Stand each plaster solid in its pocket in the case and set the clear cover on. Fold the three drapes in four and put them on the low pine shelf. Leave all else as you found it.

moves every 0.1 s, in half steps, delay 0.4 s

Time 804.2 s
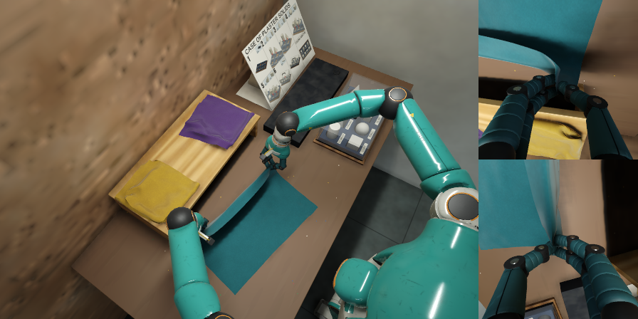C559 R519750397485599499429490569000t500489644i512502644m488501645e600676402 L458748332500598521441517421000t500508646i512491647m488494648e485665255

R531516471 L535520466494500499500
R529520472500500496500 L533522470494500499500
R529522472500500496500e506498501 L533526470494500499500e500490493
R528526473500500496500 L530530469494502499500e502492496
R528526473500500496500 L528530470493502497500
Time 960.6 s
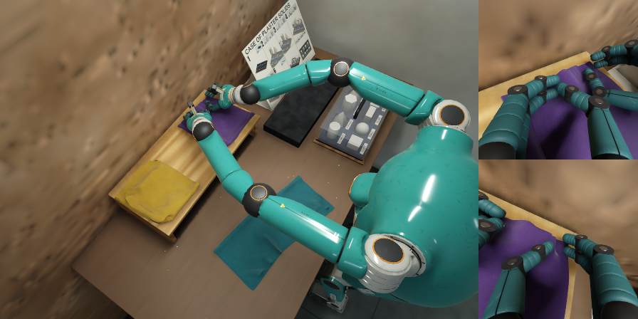C559 R459739468431558544526463589021t500480646i512518647m488518647e570684440 L448741445472557577591490540003t500509643i512490645m488489645e506699338

R511488491488502500500 L500488474494490499500m500498500
R511488491488500500500 L499488472494490499500
R511486491488500500500 L499488472494490499500
R510488489488502500500 L500486474496490500500
R510488489488502500500 L500486474496490500500
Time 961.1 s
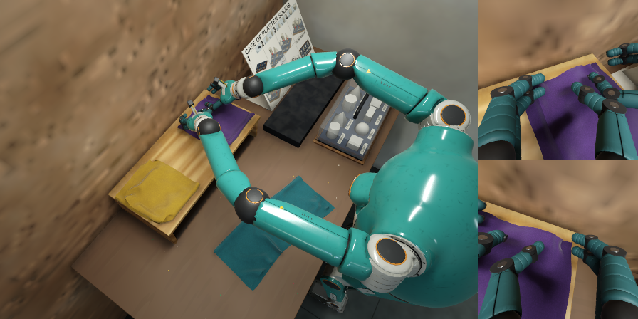C559 R462735465430561537528476593042t500469646i512529647m488529646e574679444 L448735438464560571587493550041t500530645i512471647m488472647e501690331

R511486491489502502500 L499486472494490499500
R509486492489502502500 L499488472494490499500
R509488492488502500500 L497488473494490502500
R510488489488500500500 L497488473493490500500
R510488489488500500500 L500486474494490499500
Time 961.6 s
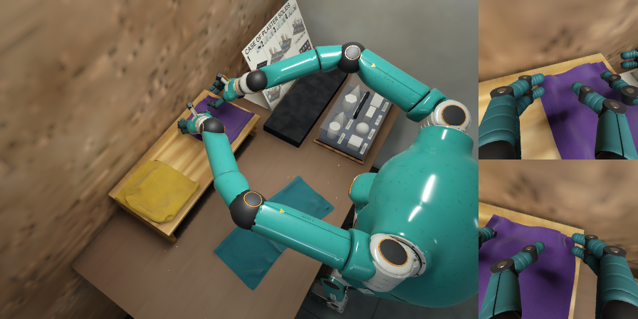C559 R464731462430564531530486594042t500469646i512529647m488529646e577676447 L447731431457563564581496558042t500530645i512471647m488471647e499682324

R509488492488502500500 L499488477497492499500
R506492494491502501500 L498492482497494499500
R502496496 L500496488497496499500
hold
hold
